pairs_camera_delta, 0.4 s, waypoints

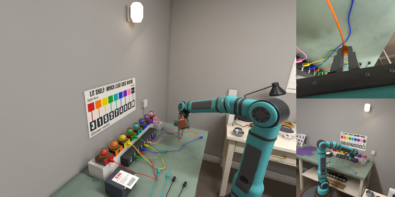R 234 285 1125, -21 97 -16, 91 13 -40, 12. Camera 681, 1 -96 -29

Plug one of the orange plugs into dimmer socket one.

position x=-62 y=-13 z=-106 rotation rx=-0.1 ry=+24.5 rz=+7.9 grip=-12
